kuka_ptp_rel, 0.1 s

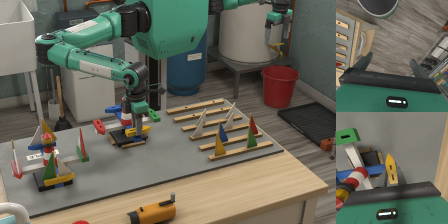R joints 88 79 -90 103 89 -88 128, 520 -506 946, 1 0 -100, 97 -25 1, 26. L joints 106 58 -86 120 -74 101 -116, 471 261 1095, 0 1 -100, 0 100 1, 110. Torso joints 609. Base. Camera 1748 -1349 1833, -68 55 -48, 62 78 1

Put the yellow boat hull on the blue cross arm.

R: PTP_REL {A1 -0.23, A2 0.03, A3 -0.07, A4 0.03, A5 -0.11, A6 0.28, A7 0.00}
R: GRIP(0.0)
